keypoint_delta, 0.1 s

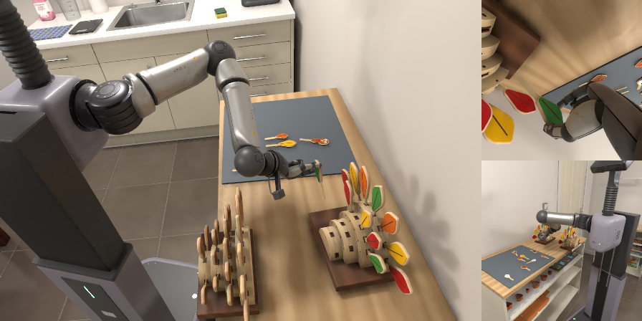R 129 591 603, 99 7 15, -14 85 51, 19, tips 13 17 105, 13 60 105, 6 38 52, -9 36 47. Base. Camera 712, -7 67 74, 99 11 0

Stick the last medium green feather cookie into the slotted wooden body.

R534514476497497507504471493t501512498i501489498m500500500r500500500
